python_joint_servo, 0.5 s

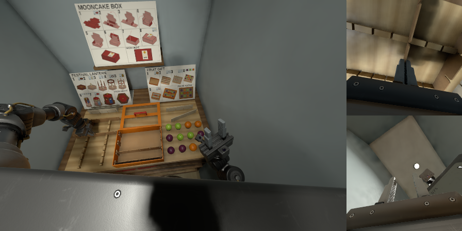R joints -21 -2 -8 129 -35 53 -6, 286 -109 528, 18 30 94, -56 82 -15, 40. L joints 63 53 -117 53 -41 13 20, 447 612 59, 0 0 -100, 98 18 0, 2. Torso joints 946. Base. Camera 121 4 829, 56 3 -83, 5 -100 0
right.servo_j([-0.360, -0.027, -0.143, 2.245, -0.607, 0.931, -0.106])
right.gripper.move(0.040)
left.servo_j([1.107, 0.933, -2.041, 0.917, -0.715, 0.228, 0.343])
left.gripper.move(0.002)
torso.move(0.946)
base.move(0.000, 0.000, 0.000)

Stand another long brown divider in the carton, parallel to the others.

right.servo_j([-0.362, -0.026, -0.142, 2.246, -0.607, 0.932, -0.106])
left.servo_j([1.213, 1.023, -2.028, 1.076, -0.806, 0.159, 0.346])
left.gripper.move(0.000)
